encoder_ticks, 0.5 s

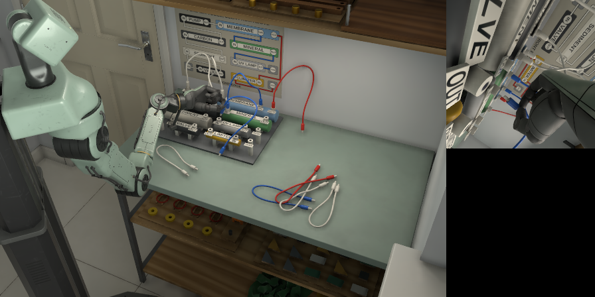R joints -60 24 86 -69 -62 -26, 605 438 145, 82 -55 -13, 55 83 -6, 0, tips 23 51 130, 25 68 132, 8 54 76, -13 52 68. Torso joints 582. Base. Camera 150 -1047 1249, 22 73 -65, 95 -32 -4
1370,2324,3022,1267,1344,1754,0,23,51,130,25,68,132,8,54,76,-13,52,68,582,0,0,2048

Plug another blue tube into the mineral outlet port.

1375,2320,3024,1304,1347,1742,0,27,75,112,29,44,115,8,54,76,-13,52,69,582,0,0,2048
